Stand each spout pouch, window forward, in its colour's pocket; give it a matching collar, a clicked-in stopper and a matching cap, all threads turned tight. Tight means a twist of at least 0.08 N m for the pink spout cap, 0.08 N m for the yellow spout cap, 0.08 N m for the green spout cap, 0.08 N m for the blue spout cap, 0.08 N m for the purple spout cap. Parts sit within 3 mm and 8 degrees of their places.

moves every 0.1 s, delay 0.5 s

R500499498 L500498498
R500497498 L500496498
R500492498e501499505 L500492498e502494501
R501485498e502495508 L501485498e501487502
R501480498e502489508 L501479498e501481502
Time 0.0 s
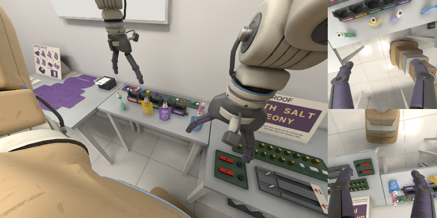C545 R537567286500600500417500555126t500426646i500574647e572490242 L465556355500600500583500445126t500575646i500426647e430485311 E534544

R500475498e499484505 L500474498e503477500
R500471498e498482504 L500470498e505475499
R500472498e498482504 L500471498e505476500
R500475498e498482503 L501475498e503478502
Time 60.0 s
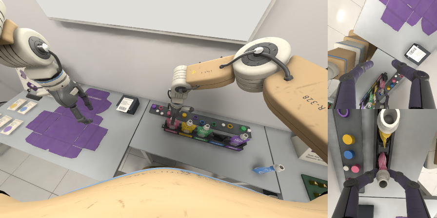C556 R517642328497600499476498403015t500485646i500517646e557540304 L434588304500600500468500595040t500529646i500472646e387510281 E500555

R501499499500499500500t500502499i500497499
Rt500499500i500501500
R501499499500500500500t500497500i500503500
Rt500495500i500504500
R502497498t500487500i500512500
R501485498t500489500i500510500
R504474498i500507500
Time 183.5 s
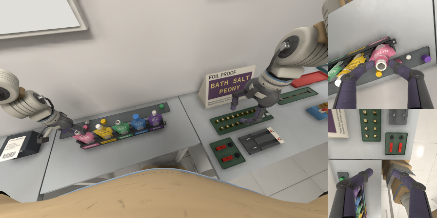C556 R573587305501600500527500404041t500471646i500528647e619509282 L399626301499600504400498506028t500521646i500476646e367534263 E500555

L462527520499538500500
L460544515499540501500t500501500
L464548511499540502500
L469550507500538502500e508523518
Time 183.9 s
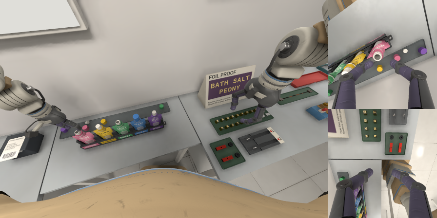C556 R573587305501600500527500404041t500471646i500528647e619509282 L396617304499600504402499521036t500526646i500472646e367531261 E500555

L475546504500533501500i500500501e509525516
L483536502500526501500e509522512
L490526501501519502500
L496515500501511501500
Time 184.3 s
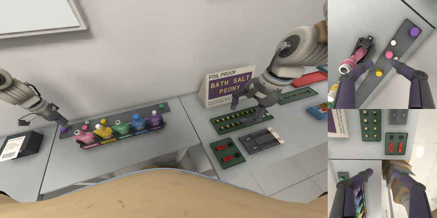C556 R573587305501600500527500404041t500471646i500528647e619509282 L381628312501600501426501567038t500528646i500473646e368532264 E500555

hold
hold
hold
L501504498t500498500i500503499
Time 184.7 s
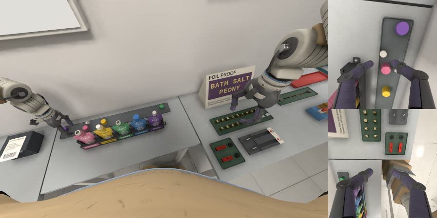C556 R573588304501600500527500404041t500471646i500528647e620510282 L371647314500600499464501593039t500528646i500473647e372543271 E500555

L501509498501500501500i500504499
L501513498i500503499
L501514499t500498499i500503499
L501513499t500498500i500502500
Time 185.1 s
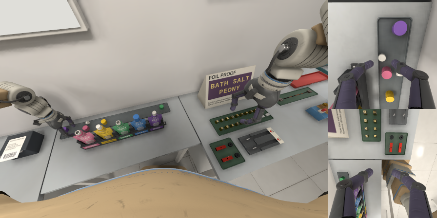C556 R573588304501600500527500404041t500471646i500528647e620510282 L370649315500600499467501594039t500528646i500473647e372544272 E500555

L502509499i500502500
L501505499
L501502498t500499500i500502500
Li500499501
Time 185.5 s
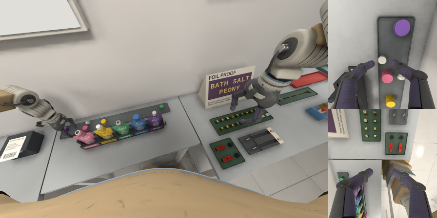C556 R573588304501600500527500404041t500471646i500528647e620510282 L370654314499600500467500594033t500526646i500476646e373547273 E500555

hold
hold
Lt500495500i500505500
hold
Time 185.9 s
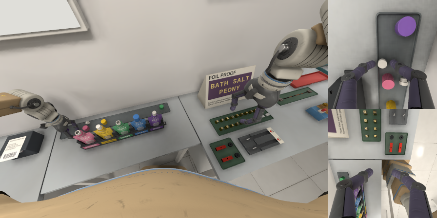C556 R573588304501600500527500404041t500471646i500528647e620510282 L371658314499600500467500594030t500524646i500478646e374549274 E500555

hold
Lt500495500i500505500
Lt500495500i500505500
Li500505500
Lt500499499i500504498
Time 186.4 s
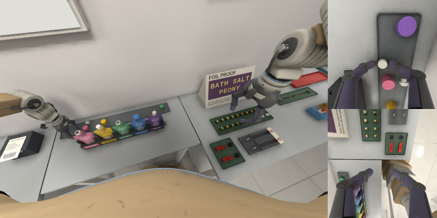C556 R573588304501600500527500404041t500471646i500528647e620510282 L371658314499600500467500594026t500522646i500479647e374549274 E500555

Lt500498499i500505498
L501494499
L501485499i500503499
L505471499
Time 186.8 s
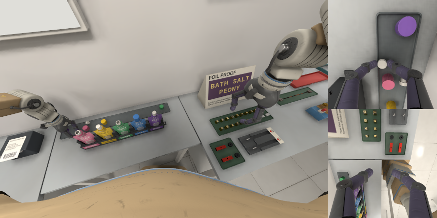C556 R573588304501600500527500404041t500471646i500528647e620510282 L371658314499600500467500594018t500517646i500483647e374549274 E500555

L512459497
L521450495
L531444493
L538444491
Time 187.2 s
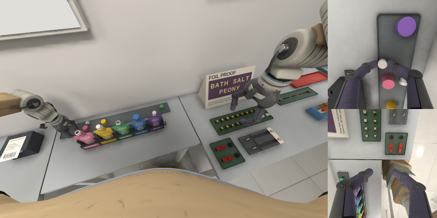C556 R573588304501600500527500404041t500471646i500528647e620510282 L371656314499600500467499594017t500518646i500484647e374549273 E500555

L542448488
L543453485e502480501
L542462481e503478503
L536473478e502483502
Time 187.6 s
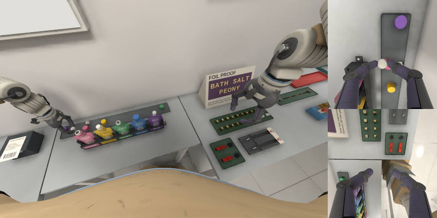C556 R573588304501600500527500404041t500471646i500528647e620510282 L377640313499600501467499594017t500518646i500483647e370541268 E500555

L527486478e502489502
L516496482e501495501
hold
L502499497
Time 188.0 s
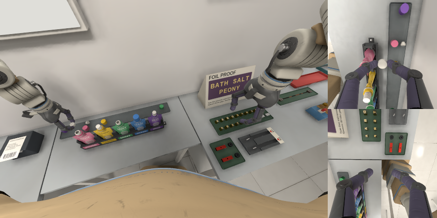C556 R573588304501600500527500404041t500471646i500528647e619509282 L393619309499600502467498594017t500518646i500483647e368533265 E500555

hold
hold
L498501497
L495504496
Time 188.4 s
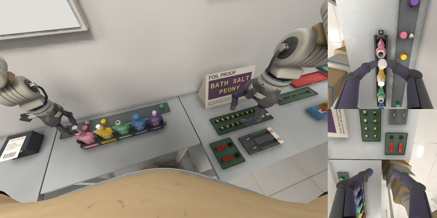C556 R573588305501600500527500404041t500471646i500528647e619510282 L402615302499600501467499594017t500518646i500483647e369528265 E500555

L494506496
L496507496
L498508498
L500509499
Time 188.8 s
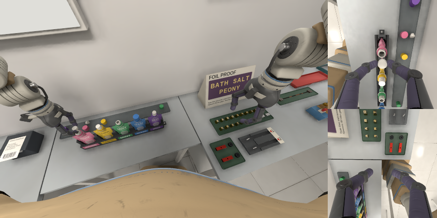C556 R573588305501600500527500404041t500471646i500528647e619510282 L402615301499600500467499594017t500518646i500483647e369528265 E500555

L501509499
L501508499
hold
hold
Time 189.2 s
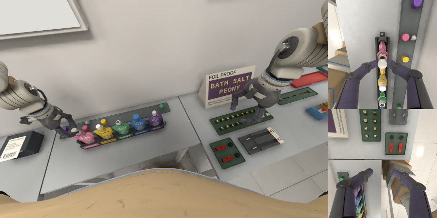C556 R573588305501600500527500404041t500471646i500528647e619510282 L400618300499600500467500594017t500518646i500483647e368530263 E500555

L501499498
hold
hold
Lt500498499i500502499
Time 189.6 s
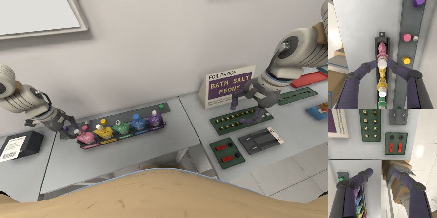C556 R573588305501600500527500404041t500471646i500528647e619510282 L400622300499600500467500594017t500517646i500483647e368531264 E500555

L500499499t500499500i500501500
L500499500500500499500t500501500i500499500
L500497500t500504500i500497500
L500493499i500497500
L501489499
L501489499
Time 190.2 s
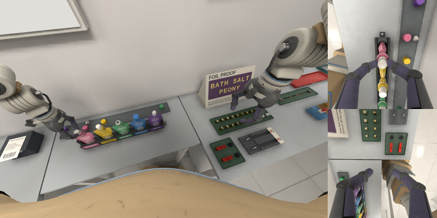C556 R573588305501600500527500404041t500471646i500528647e619510282 L400622300499600500467500594017t500517646i500483647e368531264 E500555

L501491499i500499500
L500494499
hold
hold
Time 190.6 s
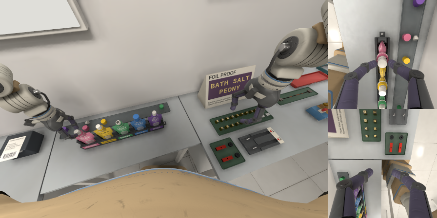C556 R573588305501600500527500404041t500471646i500528647e619510282 L400620300500600500467500594023t500521646i500481647e368531263 E500555

hold
hold
Lt500495500i500505500
hold
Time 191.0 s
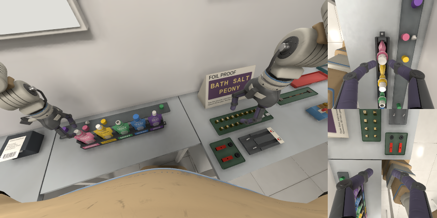C556 R573588305501600500527500404041t500471646i500528647e619510282 L400618300500600500467500594025t500521646i500480647e367530263 E500555

Lt500495500i500505500
L501499499t500495500i500505500
Lt500495500i500505500
L501500499t500495500i500505500
Lt500495500i500506500
L501501498t500495500i500506500
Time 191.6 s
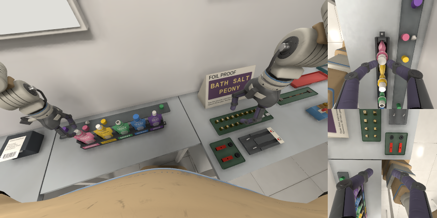C556 R573588305501600500527500404041t500471646i500528647e619510282 L400618301500600500467500594016t500517646i500484647e367530263 E500555

L501503498t500495500i500506500
L500506498t500493497i500512495
L500509499t500477486i500535477
L500512499t500464473i500550455
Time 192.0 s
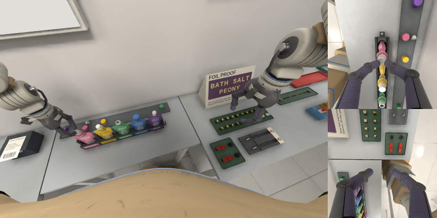C556 R573588305501600500527500404041t500471646i500528647e619510282 L400618301500600500467500594005t500511646i500489647e368530263 E500555

L499512499499500500500t500459467i500553447
L499512499i500553448
L499510499t500460468
L499507498
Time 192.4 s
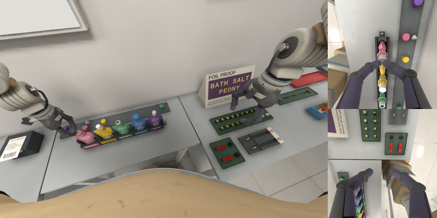C556 R573588305501600500527500404041t500471646i500528647e619510283 L400619301500600501467500594003t500510647i500490647e367530264 E500555

L499505498
L499503498
hold
hold
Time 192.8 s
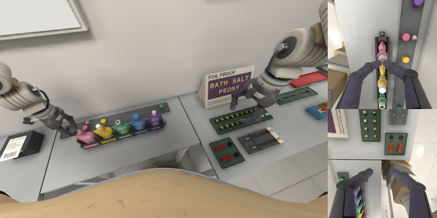C556 R572588305500600500527500404041t500471646i500528647e618510284 L399619302500600500467500594003t500510646i500490647e367531265 E500555

L498493501500497500500t500460469i500553449
L493485506500492500500t500471480i500542467
L483485519501482500500t500496495i500512491e503491503
L474494530501472500500t500516500i500485499
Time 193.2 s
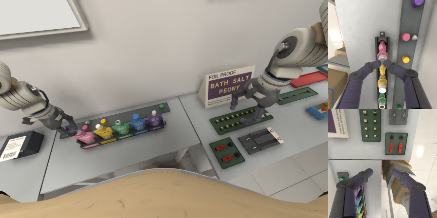C556 R573588305501600500527500404041t500471646i500528647e619510283 L400619301500600500467500594003t500510646i500490647e368530264 E500555

L471511534500466501500t500524504i500477503
L471526533500463501500i500478504
L476538527500462501500
L482545519501462501500
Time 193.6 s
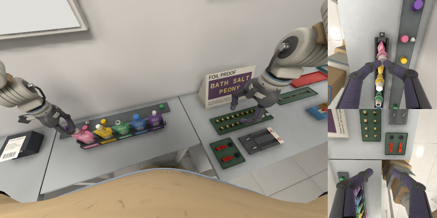C556 R573587305501600500527500404041t500471646i500528647e619510283 L397615304501600500455501589000t500505642i500495644e368529264 E500555

L488548512501464501500
L494544507502470501500
L498537503501477500500
L500527500501484500500
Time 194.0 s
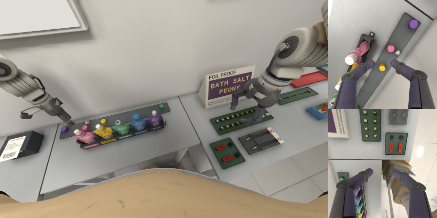C556 R573587305501600500527500404041t500471646i500528647e619509282 L386622316501600499422501563036t500527646i500475647e371530269 E500555

L501514499
hold
L501499498
hold
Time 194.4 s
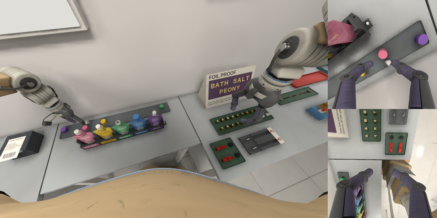C556 R573587304501600500527500404041t500471646i500528647e620509282 L382641321500600499402500521040t500529646i500472647e375540276 E500555

hold
hold
L500504499
L500509499
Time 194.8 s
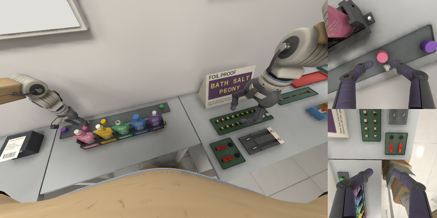C556 R573587304501600500527500404041t500471646i500528647e619509282 L382646321500600500401500511040t500529646i500472647e376544277 E500555

L501513499501499501500
L501515499
L501513499
L500510499
L501505499
